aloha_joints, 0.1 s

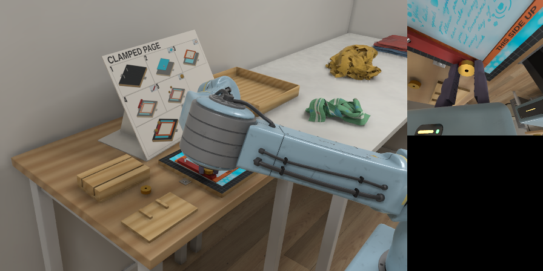R joints -43 75 -79 106 52 91 141, 566 -10 840, 0 0 -100, -73 -68 0, 25. Torso joints 495. Camera 44 682 1383, 56 -69 -46, -76 -65 5
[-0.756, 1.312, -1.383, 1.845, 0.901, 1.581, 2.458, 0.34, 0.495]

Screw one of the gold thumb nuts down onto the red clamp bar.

[-0.768, 1.344, -1.415, 1.851, 0.910, 1.628, 2.635, 0.00, 0.495]
